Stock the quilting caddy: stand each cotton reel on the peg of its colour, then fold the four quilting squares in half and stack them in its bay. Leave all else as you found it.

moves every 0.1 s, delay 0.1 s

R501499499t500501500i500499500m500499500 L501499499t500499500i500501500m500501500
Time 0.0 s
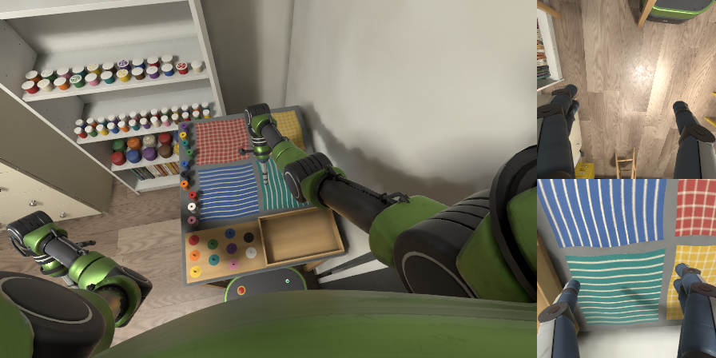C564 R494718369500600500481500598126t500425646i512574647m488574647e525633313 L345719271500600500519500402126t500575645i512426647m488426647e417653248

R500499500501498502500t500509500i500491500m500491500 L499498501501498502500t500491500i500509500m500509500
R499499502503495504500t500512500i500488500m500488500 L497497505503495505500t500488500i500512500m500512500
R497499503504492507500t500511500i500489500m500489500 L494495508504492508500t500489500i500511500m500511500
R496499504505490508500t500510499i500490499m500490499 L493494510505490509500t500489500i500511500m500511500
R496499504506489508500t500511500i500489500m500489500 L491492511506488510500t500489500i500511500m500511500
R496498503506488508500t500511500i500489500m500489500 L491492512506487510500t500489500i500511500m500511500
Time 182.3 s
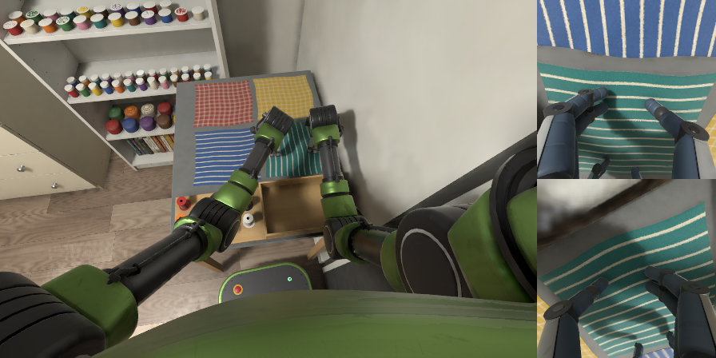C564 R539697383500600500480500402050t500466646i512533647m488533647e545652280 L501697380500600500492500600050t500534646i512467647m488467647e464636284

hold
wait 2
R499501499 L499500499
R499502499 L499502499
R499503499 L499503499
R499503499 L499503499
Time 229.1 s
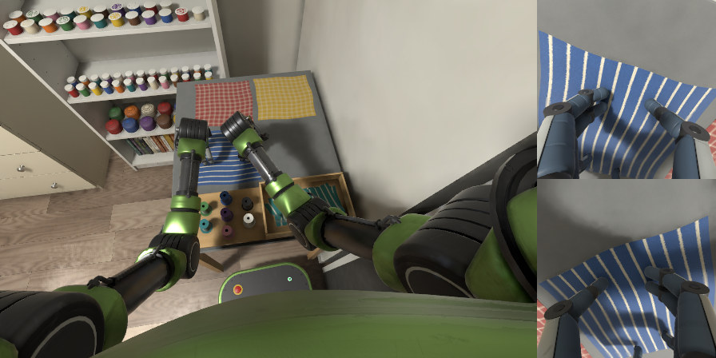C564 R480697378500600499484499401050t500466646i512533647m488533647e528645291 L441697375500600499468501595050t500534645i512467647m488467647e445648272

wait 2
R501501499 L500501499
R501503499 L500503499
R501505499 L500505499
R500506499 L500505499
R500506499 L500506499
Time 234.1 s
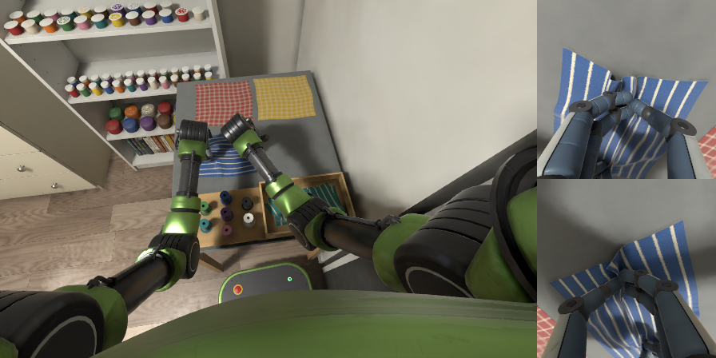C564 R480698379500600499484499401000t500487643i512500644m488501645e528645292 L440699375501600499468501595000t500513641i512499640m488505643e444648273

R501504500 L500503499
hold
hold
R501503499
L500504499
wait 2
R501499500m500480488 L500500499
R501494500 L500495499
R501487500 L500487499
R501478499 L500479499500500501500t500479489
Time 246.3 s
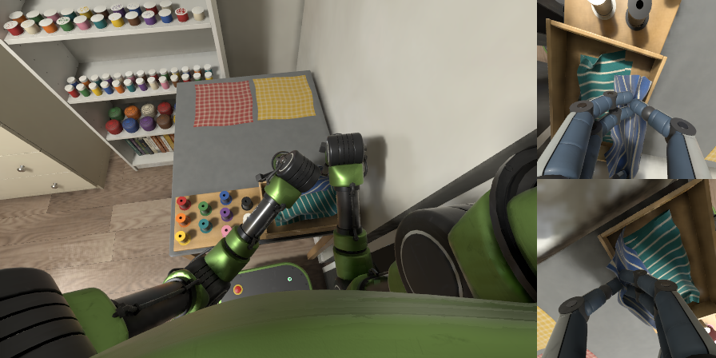C564 R543673340500600500475500403000t500487642i512499644m488500645e549655245 L507676327500600500468500595000t500513641i512500640m488505643e457652252

R502510487 L500504494
R502507489 L500503495
R501505491 L500503496
hold
hold
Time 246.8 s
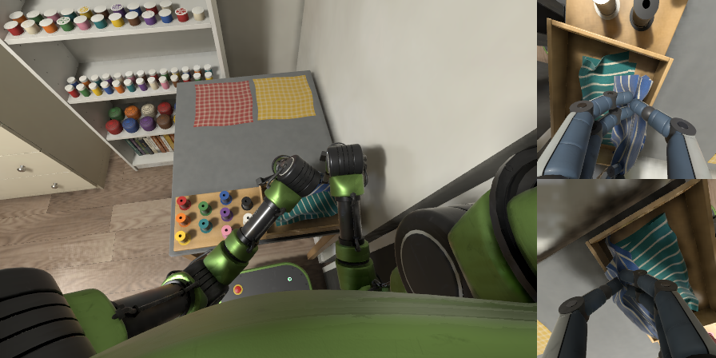C564 R544677336500600500475500403000t500487642i512499644m488500644e549654240 L507678326500600500468500595000t500513641i512500640m488505643e456652251

hold
R500500499
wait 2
R500496499 L499496500
R499492500 L499492501
R499487501 L499485502
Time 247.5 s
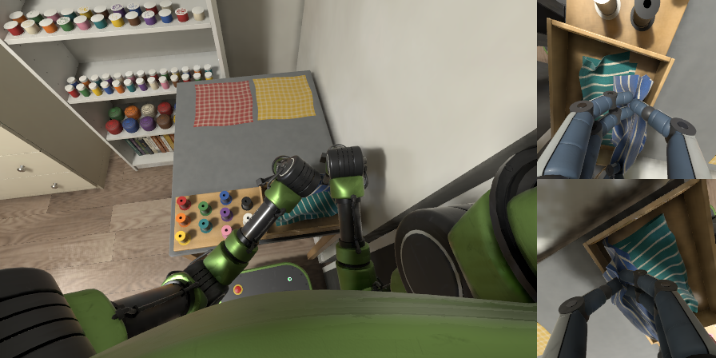C564 R544677335500600500475500403000t500487642i512499644m488500644e549654239 L507678326500600500468500595000t500513641i512500640m488505643e456652251

R499483501 L499480504
R499478502 L499474505
R498474502 L499471506
R498472503 L498469506
R498472503 L498468507
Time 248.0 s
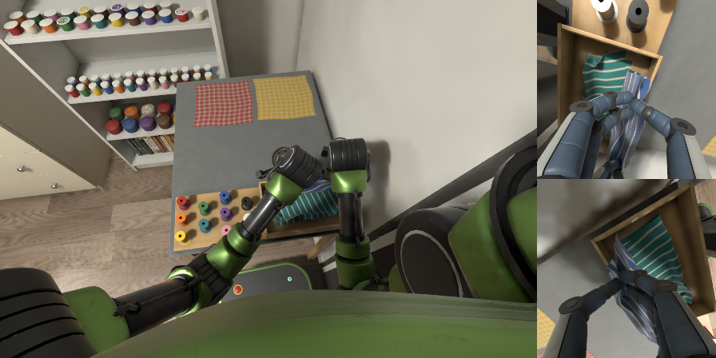C564 R544670336500600500475500403000t500488642i512499644m488500644e549655243 L507669328500600500468500595000t500513641i512500640m488505643e459651254

R498473506 L499467507
R497475510 L499468508
R496479516 L499469510
R496485521 L498471514
R495491524 L497477519
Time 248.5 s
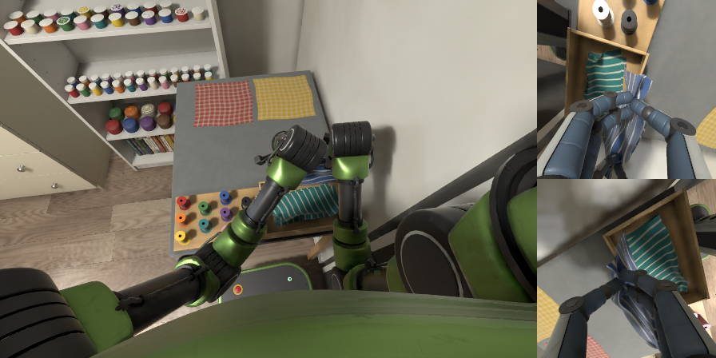C564 R543659341500600500475500403000t500488642i512499644m488500644e547655256 L506655332500600500468500595000t500513641i512500640m488505643e464647262

R495495526 L496483525
R495498526 L495490528
R495499527 L494495530
R495500527 L494497531
R496501526 L494499531
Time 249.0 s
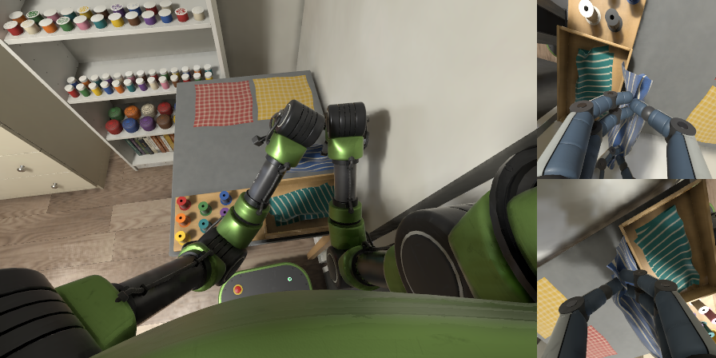C564 R541658351500600500475500403000t500488642i512499644m488500644e546655265 L505651342500600500468500595000t500513641i512500640m488505643e467644269

R496507522 L494503530
R497513518 L495507527
R498520511 L496516519
R499523504 L497522511
R500524495 L498527501
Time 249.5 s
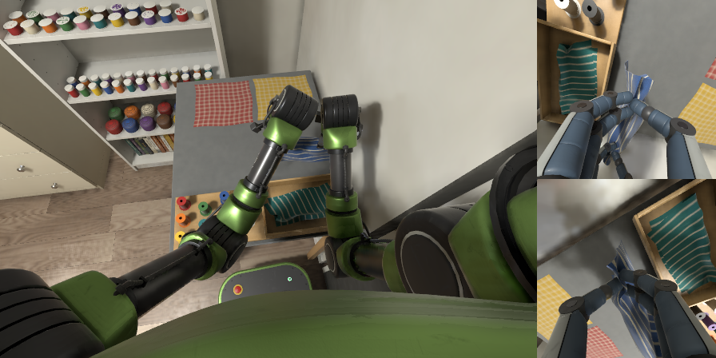C564 R540664359500600500475500403000t500488642i512499644m488500644e545654270 L503655354500600500468500595000t500513641i512500640m488505643e467641274

R501522488 L500526492
R502517481 L502521482
R503512477 L503514474
R503508474 L503510470
R503507472 L504507468
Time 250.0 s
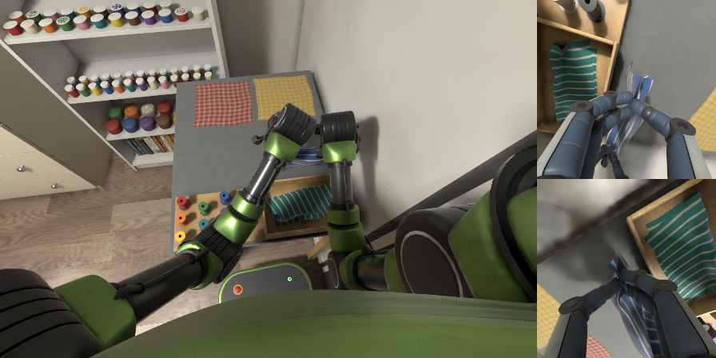C564 R541671354500600500475500403000t500488642i512499644m488500644e546655262 L504663349500600500468500595000t500513641i512500640m488505643e465644270

R503506472 L504507467
R503507472 L504506467
R504507472 L504507467
R504507473 L504507468
R504509473 L504509468
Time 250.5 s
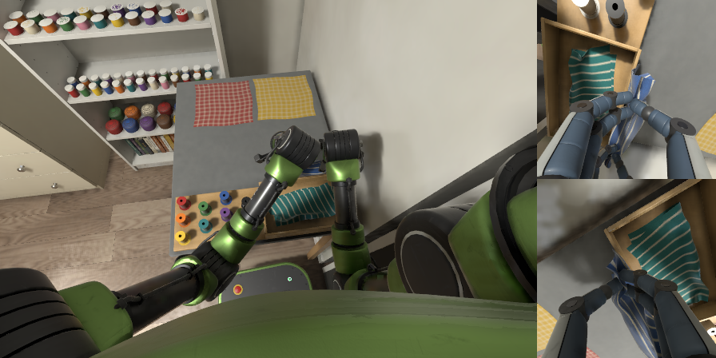C564 R542674343500600500475500403000t500488642i512499644m488500644e548655250 L506666336500600500468500595000t500513641i512500640m488505643e462648261

R503510473 L503510468
R503512474 L503512469
R503512474 L503512469
R503513475 L504513470
R503514475 L504513470
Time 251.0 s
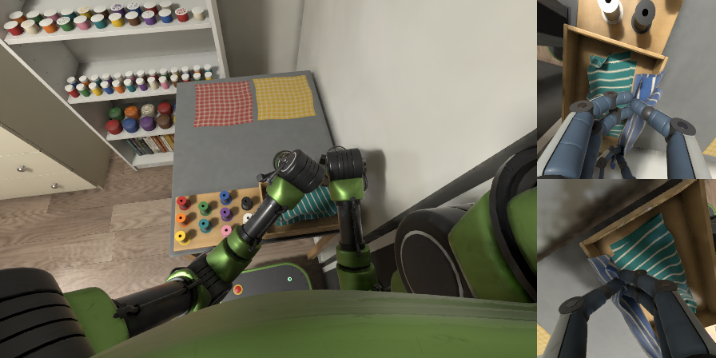C564 R544679333500600500475500403000t500488642i512499644m488500644e550654237 L508671324500600500468500595000t500513641i512500640m488505643e458651253

R503514476 L504514470
R503514476 L503515470
R503515476 L503515470
R503515476 L503516471
R503515478 L503515473
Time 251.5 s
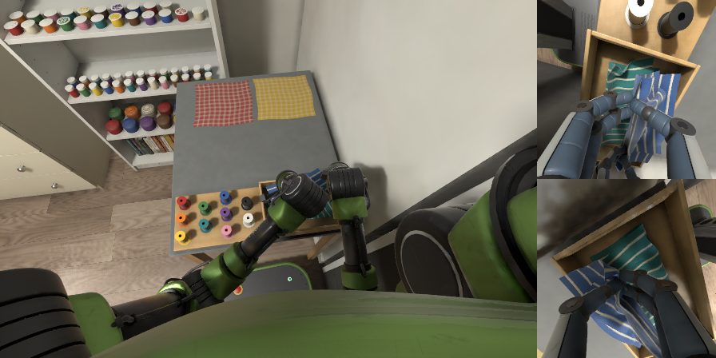C564 R545685324500600500475500403000t500488642i512499644m488500644e551650225 L510677312500600500468500595000t500513641i512500640m488505643e454653246

R503514481 L503513476
R502511485 L502510481
R501508489 L501508486
R500505493 L500505492
hold
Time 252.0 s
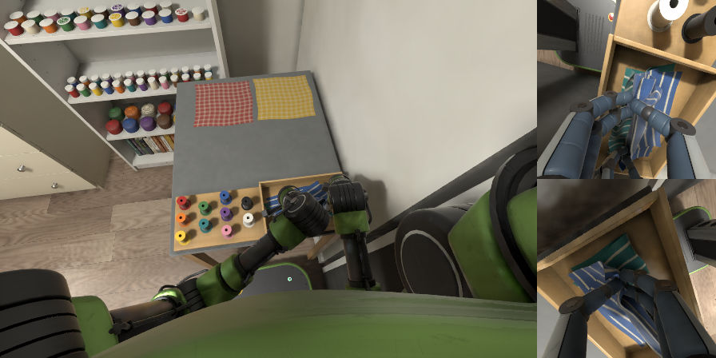C564 R546690317500600500475500403000t500488642i512499644m488500644e553647215 L511682304500600500468500595000t500513641i512500640m488505643e449655241

R500501498
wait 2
L499499500
L499499502
R500499499 L499498505
L499498507
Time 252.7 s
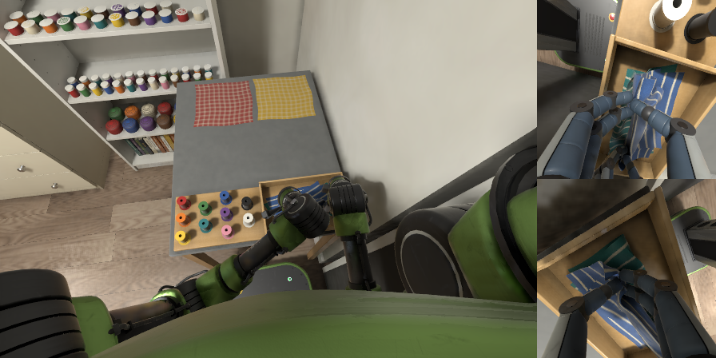C564 R546690317500600500475500403000t500488642i512499644m488500644e553646215 L511682304500600500468500595000t500513641i512500640m488505643e449655241

R501498499 L499497510500501500500
L499497511
R501498499 L499497513
R500498498500499500500 L498498513
L498499513
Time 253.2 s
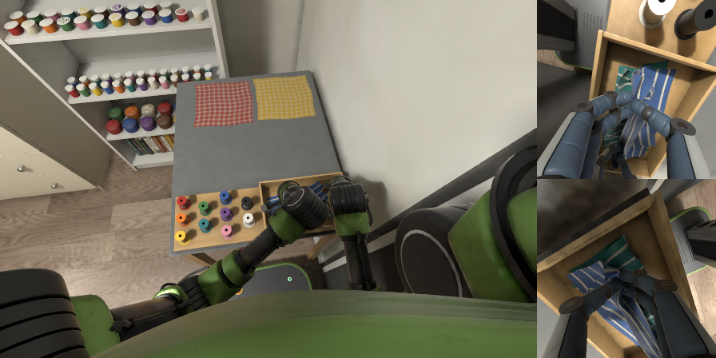C564 R547690316500600500475500403000t500488642i512499644m488500644e552646215 L511681309500600500469500595000t500513641i512500640m488505643e451654244

R500498498 L498500513
R500498498 L498502512
L498503512
R500499498 L498503511
R500499498 L498502510
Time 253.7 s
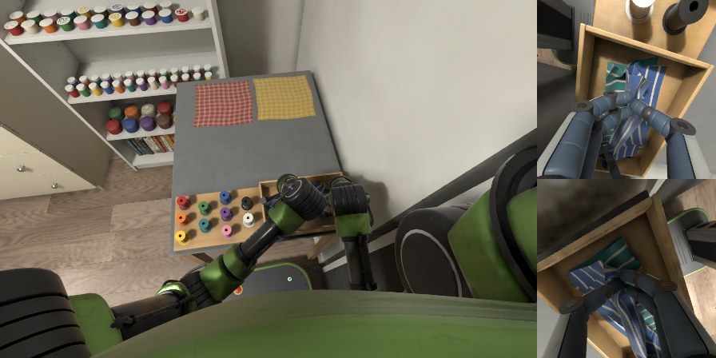C564 R547689316500600500476500403000t500488642i512499644m488500644e552646214 L510682314500600500469500595000t500513641i512500640m488505643e453654245

L498502508
L498502506
hold
hold
hold
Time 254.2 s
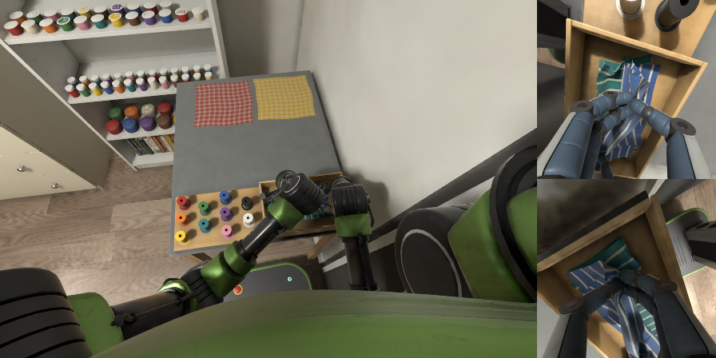C564 R547689316500600500476500403000t500488642i512499644m488500644e552646214 L509683317500600500469500595000t500513641i512500640m488505643e453653246

hold
R499496501 L499495501
R499492504 L498490503
R498486509 L498483507
R498481514 L497477509500499500500
R497476518 L497471512
R497472521 L497467513
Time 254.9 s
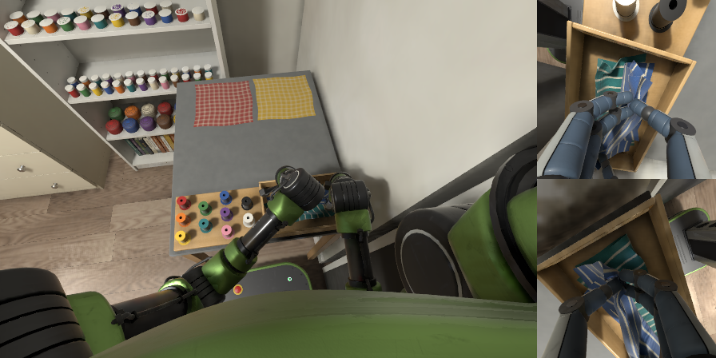C564 R546685318500600500476500403000t500488642i512499644m488500644e552647217 L509678319500600500469500595000t500513641i512500640m488505643e455653248

R497469521500501499500 L497464514
R497467521 L496463514
R496467520 L496461513
R496466519 L496461513
R497465517 L495463514
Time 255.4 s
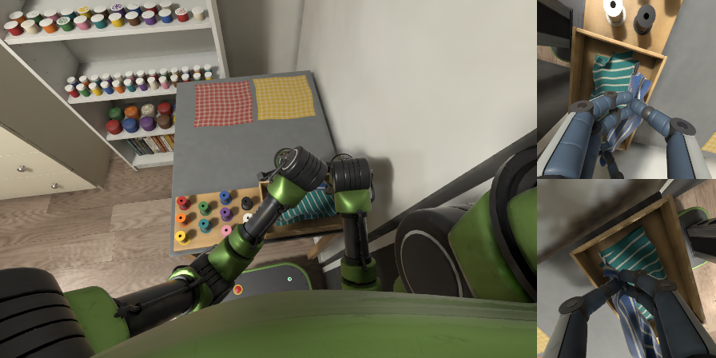C564 R545674327501600500475500403000t500488642i512499644m488500644e550652231 L508664325500600500468500595000t500513641i512500640m488504643e460651255

R497465516 L492466517
R494467519 L488474522
R491472522 L483482527
R486480527500499500500 L480491531
R483488530 L478497533
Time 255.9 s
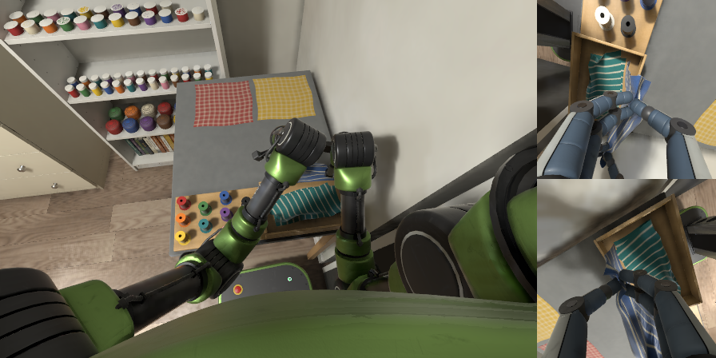C564 R543660335500600500475500403000t500488642i512499644m488500644e548655248 L505652333500600500468500595000t500513641i512500640m488504644e465647263

R481494532500499500500 L477500534
R481498532500499500500 L477501533
R480500533 L477501534
R480501533500499500500 L477502533
R480501533 L477503534
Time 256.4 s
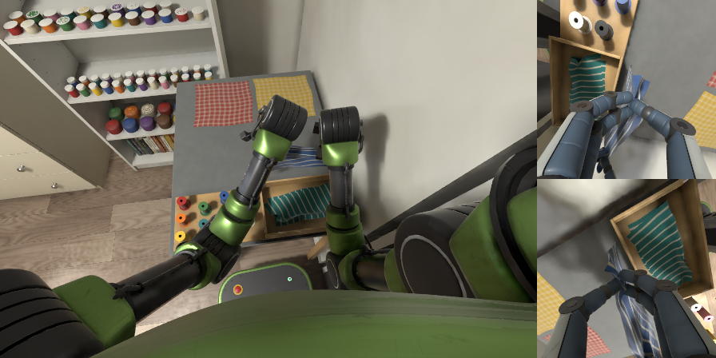C564 R536657347500600500477500403000t500488642i512499644m488500644e545655264 L497651346500600499468501595000t500513641i512500640m488504644e463644270

R480501533500499500500 L477502534
R480501533501499500500 L476502534
R480501533 L476502534
R480501533501499500500 L476502533
R481501533 L475502533
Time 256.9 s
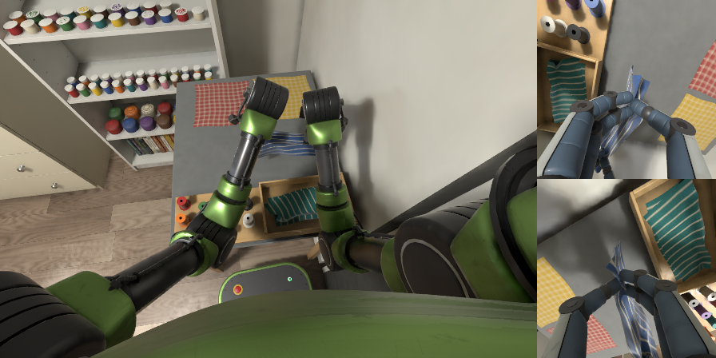C564 R527658361500600500479500402000t500488642i512499644m488500644e542653276 L488652360500600499468501595000t500513641i512500640m488504644e461641277

R480501532500499500500 L474502532
R479501531500499500500 L473502531
R478502531500498500500 L472502530
R477503530501498500500 L470503529
R476503529501497500500 L469502528
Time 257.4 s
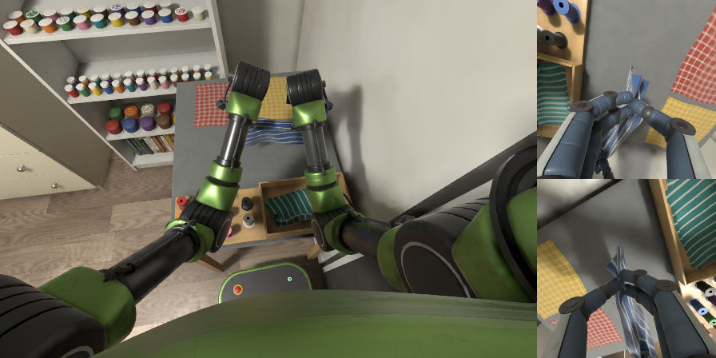C564 R519658374500600499481499402000t500488642i512499644m488500644e537649287 L479653373500600499468501595000t500513641i512500640m488504644e458638285

R475503528501496500500 L468502528
R475503527500496500500 L468502528
R474504527500496500500 L468502528
R474504527500496500500 L468503528
R474504527501496500500 L468502528
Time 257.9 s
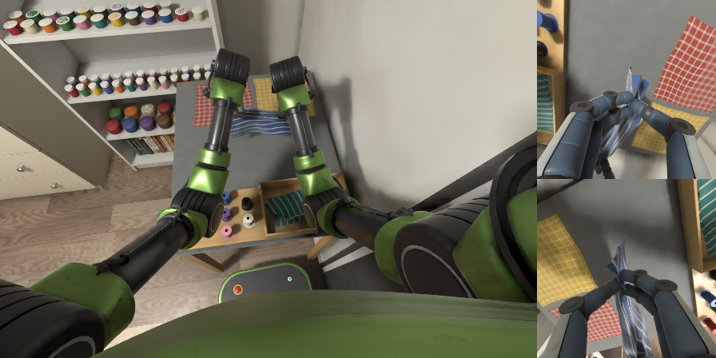C564 R508659386500600499486499401000t500488642i512499644m488500644e532644297 L468654385501600499469501595000t500512641i512500640m488504644e454634292

R475504527501496500500 L468503528
R475504527501496500500 L468503528
R475504527501496500500 L469506527
R475505527500496500500 L471511524
R475507526500496500500 L477520515
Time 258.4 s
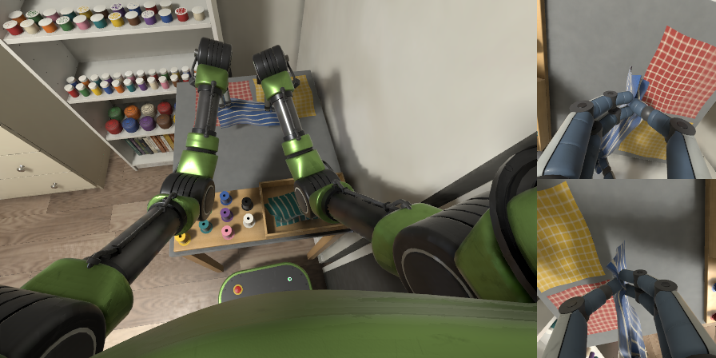C564 R497660397500600500492500400000t500488642i512499644m488500644e526637305 L457655396501600499469501595000t500512641i512500640m488504644e449628299

R476510525501495500500 L485529505
R481518519501495500500 L493534493
R487527511501496500500 L499534483
R494533500 L503533476
R499535490501498500500 L505529472
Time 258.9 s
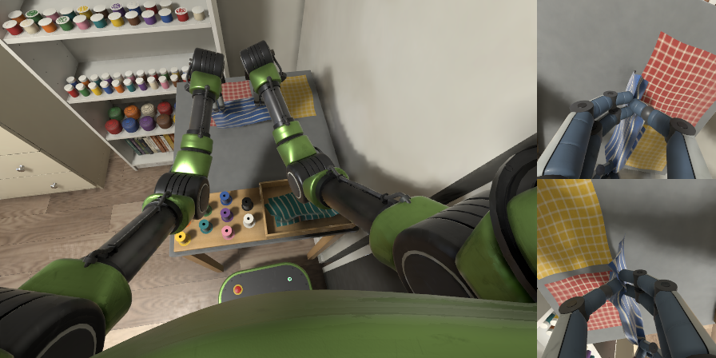C564 R492666410500600500499500400000t500488642i512499644m488500644e526630315 L455667401500600500468500595000t500512641i512500640m488504644e451631299

R502533482 L505528470
R503531476500499500500 L505527469
R504529474 L505527469
R504528472 L505526469
R504527471 L505525468
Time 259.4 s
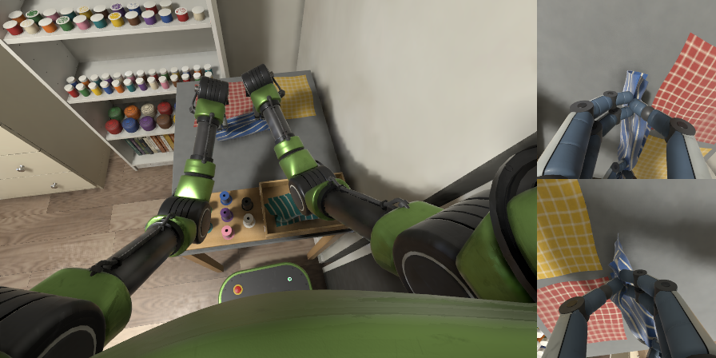C564 R488679400500600500501500400000t500488642i512499644m488500644e524637305 L453678387500600500468500595000t500512641i512500640m488504644e447639286

R504525470 L505523467
R505522468 L505520465
R506519466 L506518464
R506515464 L506516463
R506512463 L506515463
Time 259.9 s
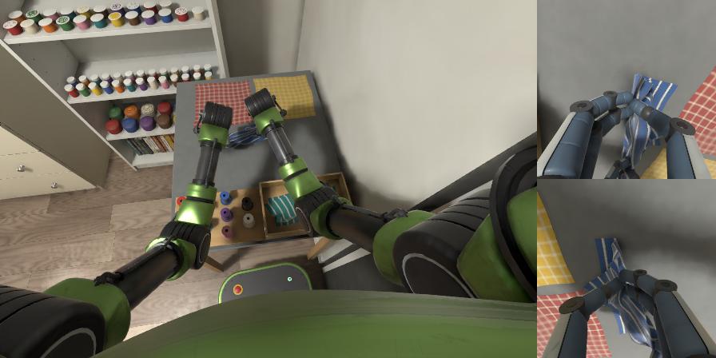C564 R490690387500600500501500400000t500488642i512499644m488500644e529646291 L455688373500600500468500595000t500512641i512500640m488504644e446647270

R505509465 L506514465
R505508468 L505512468
R504506474 L504510474
R503504481 L503507481
R501502488 L502504489
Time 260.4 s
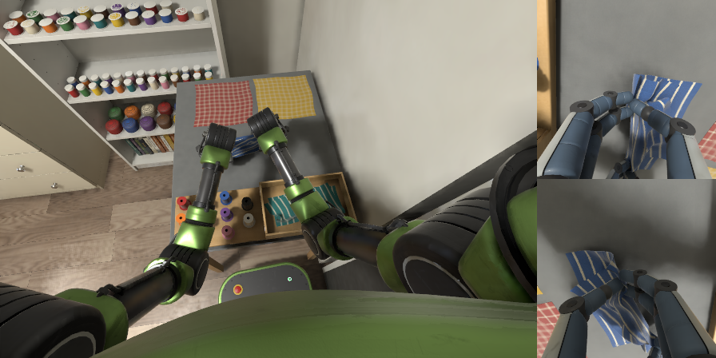C564 R492693375500600500501500400000t500488642i512499644m488500644e533650282 L457693361500600500468500595000t500512641i512500640m488504644e445651261

L501502494
hold
hold
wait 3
L501499499
hold
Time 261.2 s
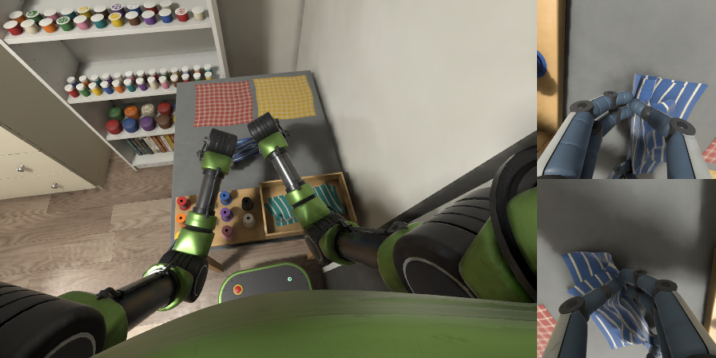C564 R492694372500600500501500400000t500488642i512499644m488500644e534651280 L458694358500600500468500595000t500512641i512500640m488504644e445652258

hold
Rt500521489i500486491m500484490 Lt500482491i500505498m500515491
Rt500509496i500500498m500499497 Lt500493498i500494502m500499498
Rt500494502i500517502m500516501 Lt500506503i500482506m500483502
Rt500488503i500523503m500522502 Lt500512504i500479506m500476502
Rt500485504i500524503m500523503 Lt500515505i500482505m500474503
Rt500491503i500513502m500514502 Lt500509503m500483502
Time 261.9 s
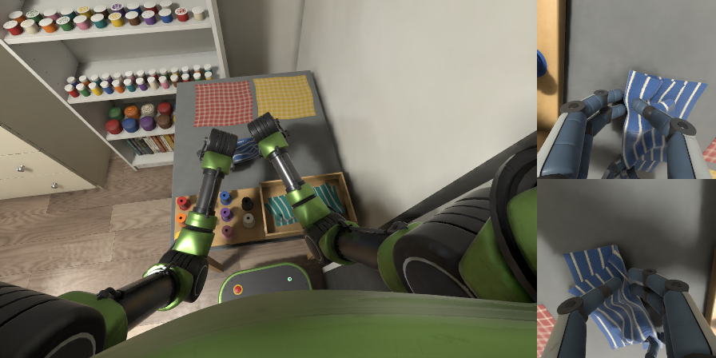C564 R492694372500600500501500400016t500482644i512515646m488514645e534651280 L458694358500600500468500595016t500519644i512484646m488488645e445652258

Rt500497501m500505501 Lt500503501i500496501m500493501
Li500499500
Ri500499500m500499500
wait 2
R501497498 L500496499
R501493498 L500492498
R501488497 L500485497
R501484497 L500479497
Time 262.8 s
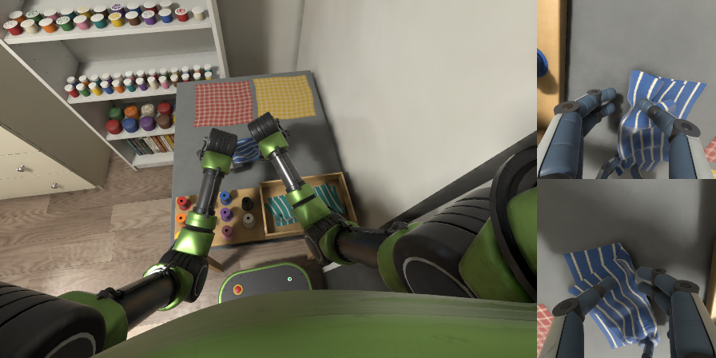C564 R492693372500600500501500400030t500476646i512523647m488523647e534651280 L458693358500600500468500595030t500524646i512478647m488477647e445652258

R500479498 L499474499
R500476500 L498471504
R500475504 L495473511
R502476508 L493478518
R503481514 L491487523500501500500
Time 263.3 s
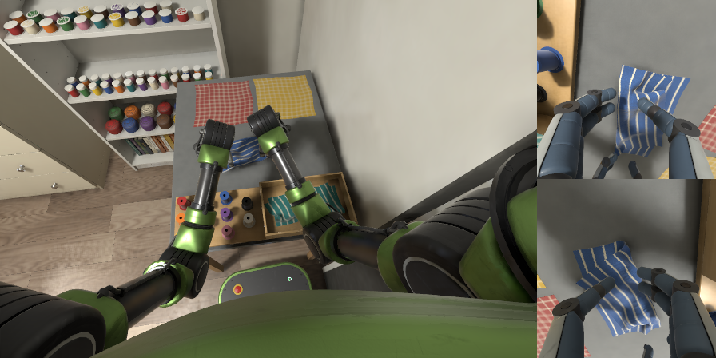C564 R493686372500600500501500400030t500476646i512523647m488523647e533650281 L457683359500600500468500595030t500524646i512478647m488477647e445651261

R505486518500499500500 L490495527500502500500
R507495521 L488501529500503500500
R508501522500498500500 L488505530500503500500
R509505522 L488506529501503500500
R509507522501498501500 L488506529501503500500
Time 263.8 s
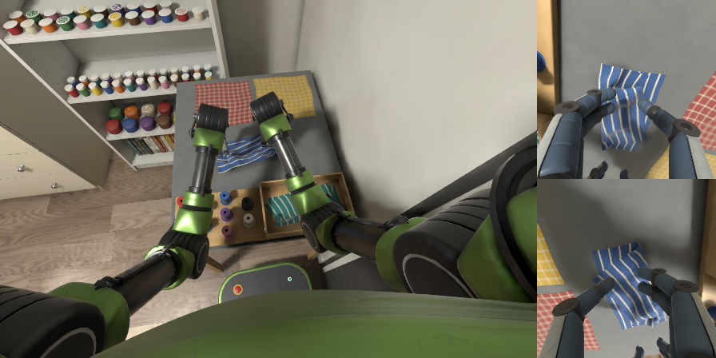C564 R495681379500600499502499400030t500476646i512523647m488523647e532648287 L453681370500600499471501596030t500524646i512478647m488477647e445647271

R509507521 L489506527
R508506518501498500500 L490506524500502500500
R506504515 L492504519
R504503510 L494503514501501500500
R502502506 L497501508501501500500
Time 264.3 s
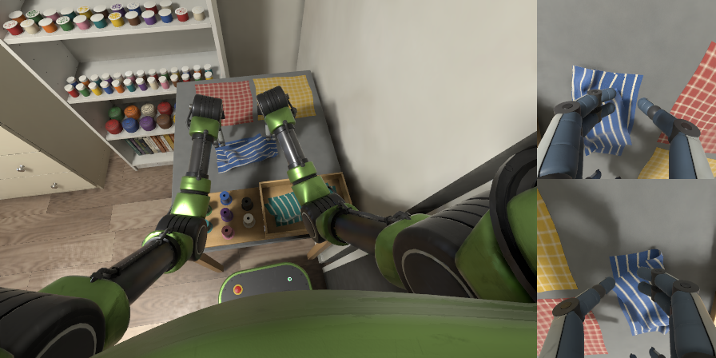C564 R498684388500600500504500400030t500476646i512523647m488523647e532646292 L449684381500600499474501596030t500524646i512478647m488477647e444643279

hold
hold
hold
hold
R501502499 L500502499t500494500i500505500m500505500
R501505499 L500505500
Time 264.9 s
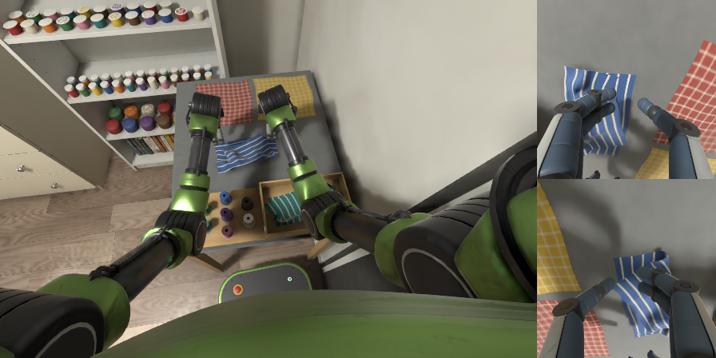C564 R498685389500600500505500400030t500476646i512523647m488523647e532645293 L448685383500600500474500597030t500524646i512478647m488477647e444642281

R502510498 L499510500499500500500i500505500m500505500
R502514498499500500500 L499514501t500492497i500506498m500506498
R502519499 L499519501498500499500t500499500i500501500m500502500
R502521499 L500521501498500499500
R502522499 L500522501
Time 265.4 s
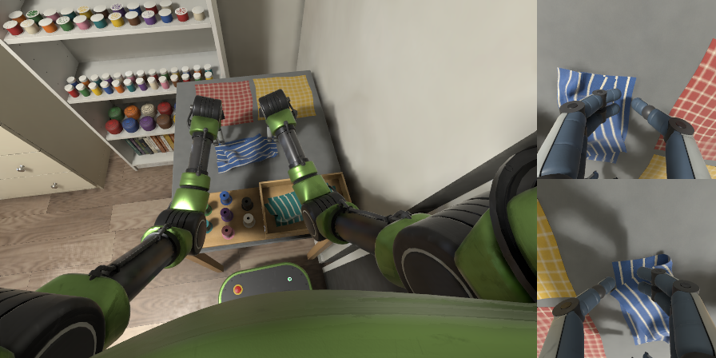C564 R499690389500600499505499400030t500476646i512523647m488523647e532646292 L448690384501600498474502597015t500516645i512484646m488484646e444642281

R502520499 L500520500
R501516498500500501500 L500516499
R500511498 L500511499
R500506499 L500507499
hold
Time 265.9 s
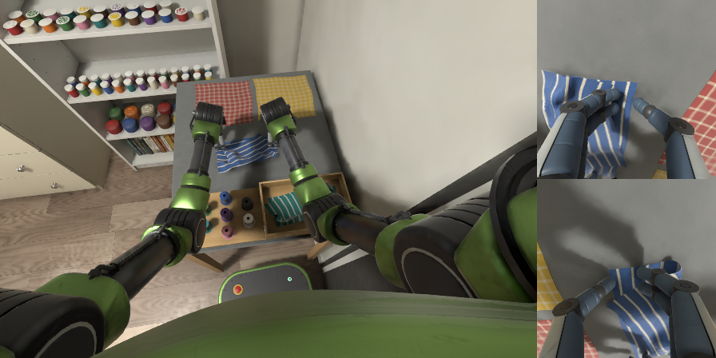C564 R499697389500600499505499400030t500476646i512523647m488523647e533646291 L447697384501600497474503597017t500518646i512483647m488483647e444642282

hold
R500500499 L500499499
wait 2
R500500499 L500500499
R500502499 L500502499
R500503499 L500503499
R500504499 L500503499
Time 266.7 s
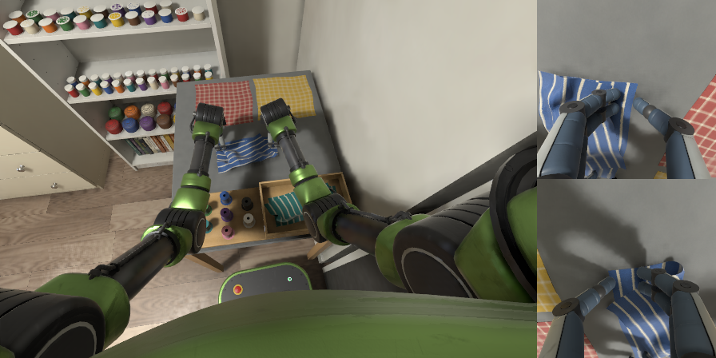C564 R499698389499600499505499400030t500476646i512523647m488523647e533646292 L447698384501600497474503597017t500518646i512483647m488483647e444642282

R500504499 L500504499
R500505499 Lt500501500
hold
Rt500501500
R500504499
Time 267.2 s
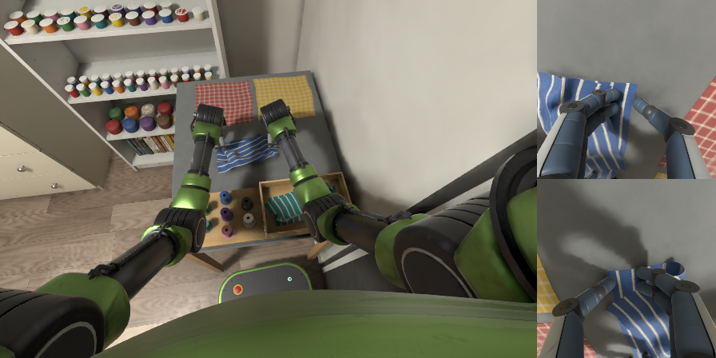C564 R499699390499600499505499400030t500476646i512523646m488523647e532646292 L447698385501600498474502597017t500517645i512483647m488483647e444642283

hold
Lt500502500
R500503499
hold
Rm500499500 Lt500502501
Lm500499500
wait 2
Rt500505500i500495500m500495500 Lt500497501i500505500m500504500
hold
Rt500505500m500495500 L500502498t500496500m500505500
Rt500505500i500495500m500495500 Lt500495500i500505500m500505500
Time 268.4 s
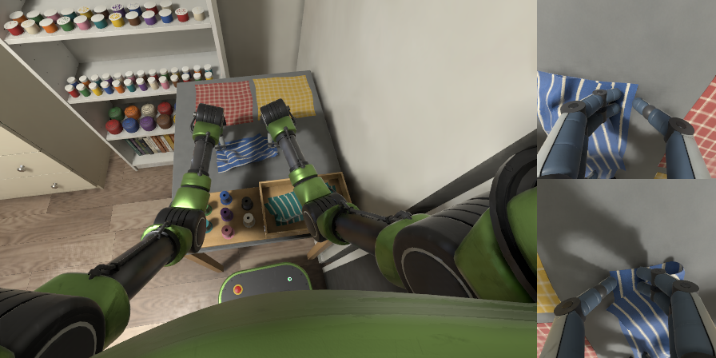C564 R499698390499600499505499400024t500479646i512520647m488520647e532646293 L447698385501600498474502597013t500516646i512486647m488486646e444642283

Rt500505500i500495500m500494500 Lt500495500i500505500m500505500
Rt500505500i500495500 Lt500495500i500505500m500505500
Rt500506500i500495500m500494500 Lt500497500i500505500m500505500
R501503499t500506500i500495500m500499500 L500503499t500501500i500506500m500505500
Rt500506499i500495500 Lm500505500
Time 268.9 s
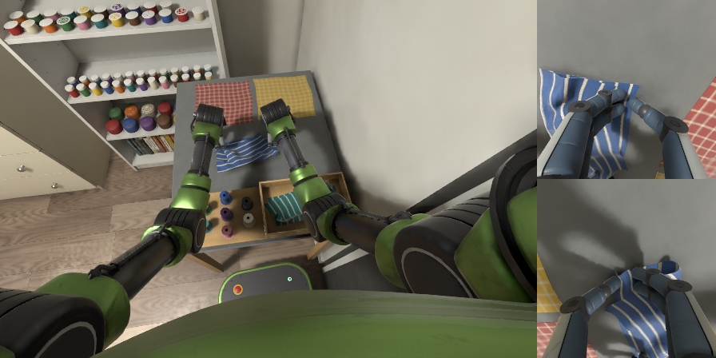C564 R499698390499600499505499400015t500484646i512515647m488518647e532646292 L447698385501600498474502597003t500511646i512491647m488492647e444642283

Rt500506499i500495500 Li500501500m500505500
Rt500501499i500495500m500499499 Lm500505500
Rt500499500i500495500 Lt500488495i500510496m500508496
Ri500494500 L500502500t500477488i500519491m500516491
Rt500506498i500495498m500495499 Lt500469481i500526486m500522486
